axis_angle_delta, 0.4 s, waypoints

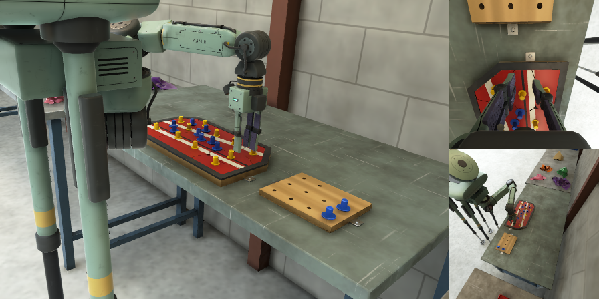R 553 -39 81, 0 1 -100, -100 1 0, 32. Base. Camera -132 -711 446, 63 68 -37, 75 -66 6

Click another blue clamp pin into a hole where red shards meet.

position: -1.7 -15.6 0.0; rotation: -1.00 0.02 -0.01 0.4
base: 0.0 0.0 0.0
